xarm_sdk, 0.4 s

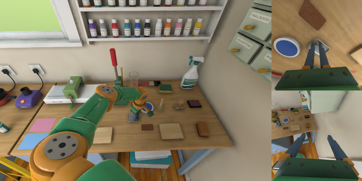R 325 -260 437, 71 31 -64, 42 -91 3, 80. L 407 328 19, -1 14 -99, -100 -2 1, 14. Camera 113 55 637, 52 49 -70, 68 -73 0
right.set_servo_cartesian([324.9, -259.7, 437.5, 177.6, -50.3, 26.6])
right.set_gripper_position(850)
left.set_servo_cartesian([406.6, 328.0, 18.9, 179.6, 7.8, -89.1])
left.set_gripper_position(149)

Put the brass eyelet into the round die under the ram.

right.set_servo_cartesian([325.1, -259.4, 437.4, 177.5, -50.4, 26.6])
left.set_servo_cartesian([407.0, 327.3, 16.3, 179.6, 7.9, -89.2])
